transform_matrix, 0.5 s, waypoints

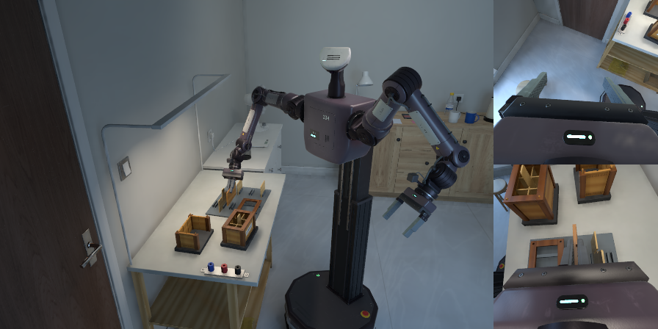R 377 -433 127, 56 47 -68, 64 -77 0, 6. L 269 509 377, 65 -21 -73, -38 -92 -8, 110. Base. Camera 1186 1094 1055, -47 -78 -41, -84 53 -4
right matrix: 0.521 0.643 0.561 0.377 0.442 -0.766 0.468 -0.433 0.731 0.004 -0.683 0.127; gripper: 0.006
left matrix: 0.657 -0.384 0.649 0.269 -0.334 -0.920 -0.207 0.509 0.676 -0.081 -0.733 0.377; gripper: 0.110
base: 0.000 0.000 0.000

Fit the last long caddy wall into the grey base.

right matrix: 0.496 0.648 0.578 0.422 0.474 -0.760 0.445 -0.396 0.727 0.054 -0.684 0.222; gripper: 0.000
left matrix: 0.657 -0.384 0.649 0.269 -0.334 -0.920 -0.207 0.510 0.676 -0.081 -0.732 0.377
